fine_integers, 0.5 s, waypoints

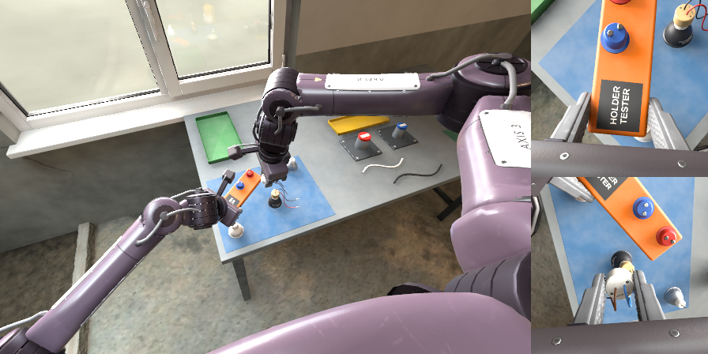R 511 -175 210, 20 3 -98, 98 -3 20, 27. L 520 -62 120, 49 -33 -81, -77 -60 -22, 55. Base. Camera 127 -28 726, 59 -22 -78, -35 -94 0
51124,-17548,20971,21610,21047,2482,2684,52023,-6235,12034,25843,-13729,9434,5548,0,0,0

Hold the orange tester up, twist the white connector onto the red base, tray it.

52696,-14057,21018,19768,21322,4028,0,48981,-5415,12238,24939,-15516,10459,4559,1,-2,0
